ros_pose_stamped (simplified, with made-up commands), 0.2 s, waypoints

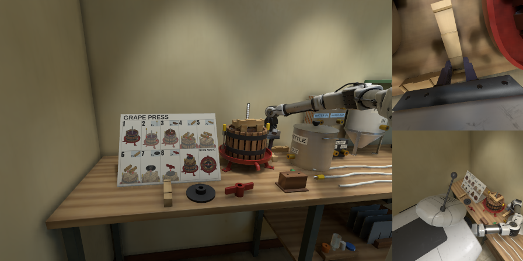R 861 -20 29, 1 5 -100, 2 100 5, 27. Base. Camera -55 523 407, 96 -14 -26, -14 -99 1
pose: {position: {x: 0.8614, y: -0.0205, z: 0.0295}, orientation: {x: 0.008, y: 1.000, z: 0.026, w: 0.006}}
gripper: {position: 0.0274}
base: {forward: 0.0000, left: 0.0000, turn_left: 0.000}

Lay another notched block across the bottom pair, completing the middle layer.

pose: {position: {x: 0.8610, y: -0.0208, z: 0.0346}, orientation: {x: 0.008, y: 1.000, z: 0.026, w: 0.005}}
gripper: {position: 0.0004}
